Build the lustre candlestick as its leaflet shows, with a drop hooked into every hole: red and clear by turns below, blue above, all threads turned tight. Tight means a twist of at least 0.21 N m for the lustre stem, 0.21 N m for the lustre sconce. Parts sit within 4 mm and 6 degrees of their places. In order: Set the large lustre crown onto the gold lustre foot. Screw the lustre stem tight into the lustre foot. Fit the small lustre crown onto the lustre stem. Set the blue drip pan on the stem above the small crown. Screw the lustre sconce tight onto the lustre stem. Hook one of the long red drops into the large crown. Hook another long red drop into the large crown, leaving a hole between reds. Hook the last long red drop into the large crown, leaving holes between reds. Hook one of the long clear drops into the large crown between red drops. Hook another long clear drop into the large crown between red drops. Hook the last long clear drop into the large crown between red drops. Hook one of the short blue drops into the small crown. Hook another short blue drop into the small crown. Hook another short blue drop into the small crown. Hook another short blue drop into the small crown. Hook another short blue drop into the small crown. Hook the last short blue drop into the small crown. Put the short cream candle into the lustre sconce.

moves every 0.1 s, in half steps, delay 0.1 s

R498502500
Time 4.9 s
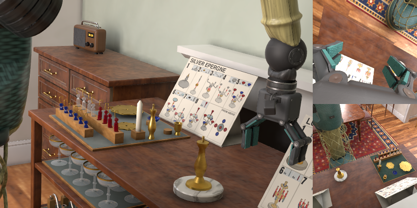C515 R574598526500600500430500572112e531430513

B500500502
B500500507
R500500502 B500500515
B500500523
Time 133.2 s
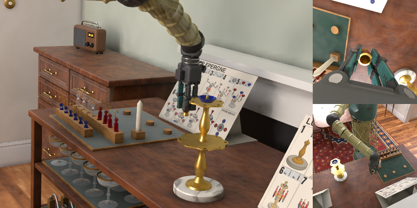C515 R539617697500600500557500418026e487513597

R508454418498446500500
R508452418498446500500
R508452420500448502500
R508452420500448502500
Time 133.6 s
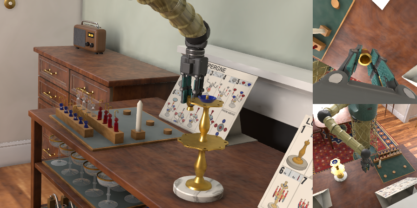C515 R541606680500600500584500446026e484508579

R508454420498448500500
R508454420498448500500
R508454420498448502500
R508452420500448502500e477492427
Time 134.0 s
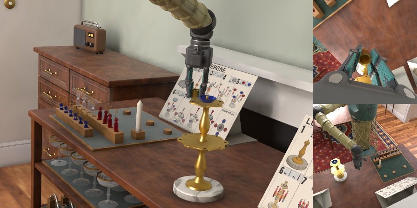C515 R542596662500600500599500483026e480504563

R510452419500448500500
R508454418500448500500
R508454420498448500500
R508452420498448500500
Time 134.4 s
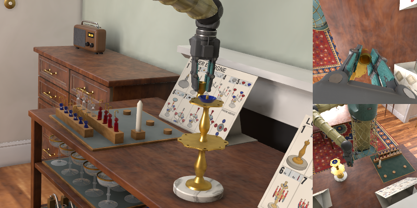C515 R544585644500600501597500523026e474502547

R508454420498450500500
R508458416500452502500
R508466412500458502500
R510476411498466500500
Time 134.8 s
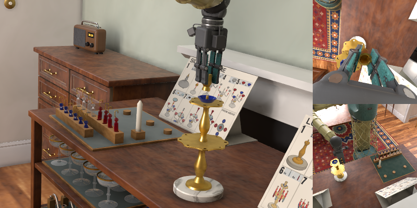C515 R546575625500600501582500557026e467502534

R508488422498476500500
R507496438500484500500
R504500458
R501502476498498500500
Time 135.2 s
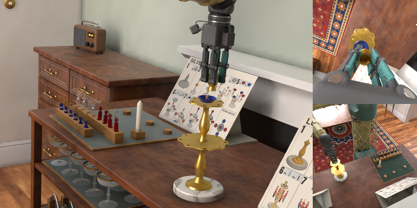C515 R548573609500600501572500570026e461503526

R500502490
hold
hold
hold
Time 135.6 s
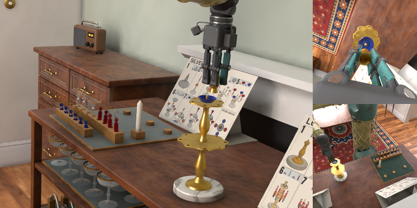C515 R548573607500600500571500570026e461503526

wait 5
R496498502
hold
R498500502
hold
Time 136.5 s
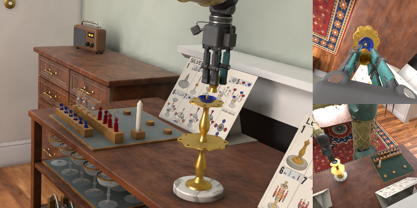C515 R548573607500600500571500570026e461503525

hold
R498500504
R494502504
R490504506
R490504506
R490504508
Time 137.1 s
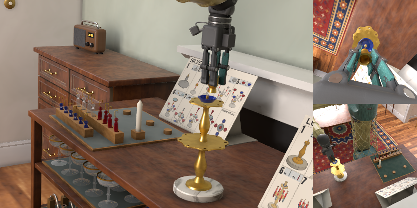C515 R547574608500600500572500570026e461503525

R490504508
R490506508
R490506508
R492506506
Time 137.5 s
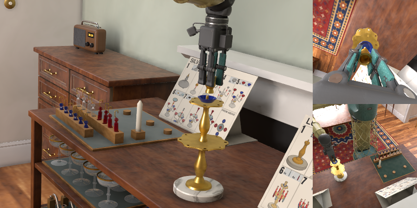C515 R545575609500600500571500570026e461503525

R494508504
R496510502
R498512502e500510498
R500512502e498508496
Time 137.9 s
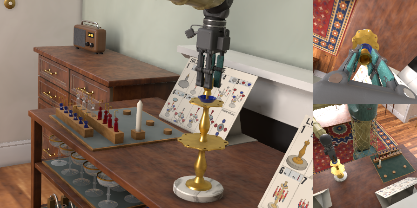C515 R545576610500600500571500570026e461505525

R500512500
R498494502
hold
hold
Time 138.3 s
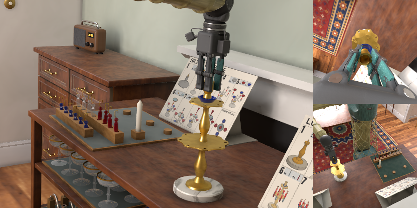C515 R545577610500600500572500570026e461505525

hold
hold
hold
hold
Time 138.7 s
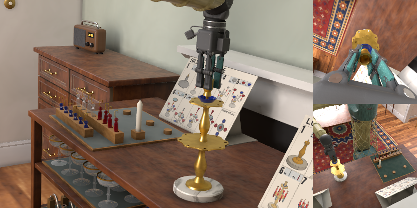C515 R545577610500600500572500570026e461505525

R498502502
R498504502
R498506502
hold
R498504502
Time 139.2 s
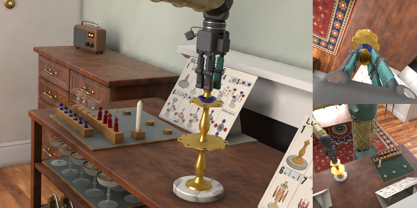C515 R545578610500600500572500570026e461505525

R498504502
R498504502
R498504502
R498506502
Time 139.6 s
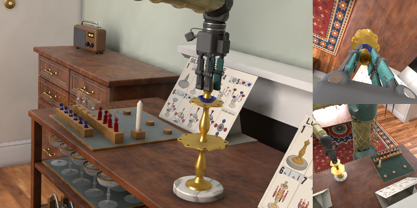C515 R545578610500600500572500570026e461505525

R498506502
R498504502
hold
R498506502
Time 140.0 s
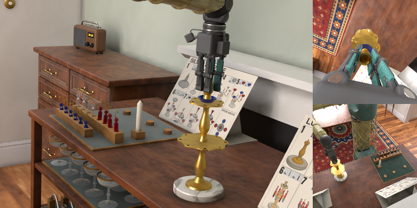C515 R545579610500600500572500570026e461505525

hold
hold
R498506502500498500500
R500506502
R500506502500500500500
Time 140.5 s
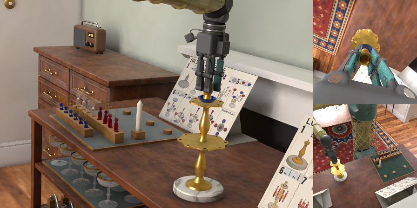C515 R545579610500600500571500570026e461505525

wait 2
R498506502
R500506502
R502506502
hold
R500506500
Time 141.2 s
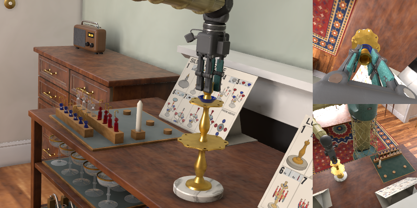C515 R545579610500600500571500570026e461505525

hold
R498506500
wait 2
R496506502
R496506504
hold
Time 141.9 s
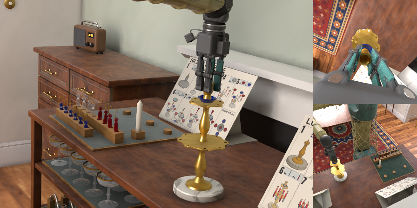C515 R545579610500600500571500570026e461505525

R498506504
R498506506
hold
R500504506
R502506506
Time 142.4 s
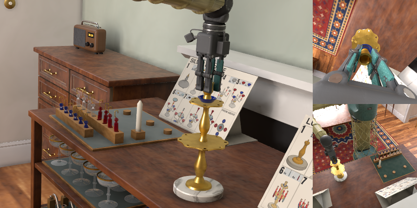C515 R545579610500600500571500570026e461505525

R502506504
hold
R502504502
R502506500
R500506500
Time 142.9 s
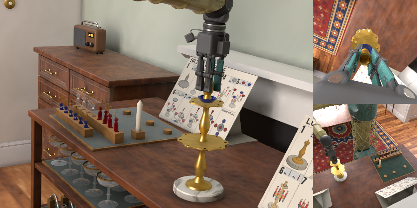C515 R545579610500600500571500570026e461505525

R500506498
R498506498500502500500
hold
R496506498
R498506498
